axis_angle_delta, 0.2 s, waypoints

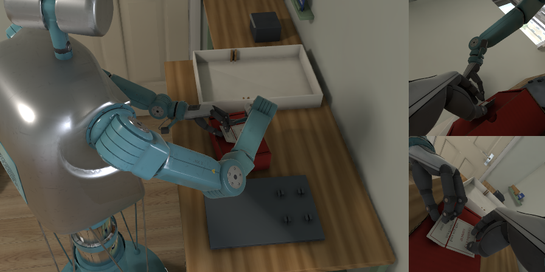R 559 -92 891, 2 3 -100, 60 80 4, 16, tips 15 31 125, 21 63 125, 4 63 125. L 481 -49 894, 41 -66 -63, -53 39 -75, 15, tips 15 -31 125, 21 -61 125, 4 -61 125. Base. Camera -245 -883 2049, 42 54 -73, 80 -60 1

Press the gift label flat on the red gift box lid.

right position: 0.4 0.5 -0.8; rotation: 0.53 0.26 0.81 0.6; gripper: 1.7; thumb: 0.0 -0.1 0.0; index: 0.0 0.0 0.0; middle: 0.0 0.0 0.0
left position: 0.0 0.0 0.0; thumb: -0.2 0.0 0.0; index: 0.0 0.0 0.0; middle: 0.0 0.0 0.0
base: 0.0 0.0 0.0
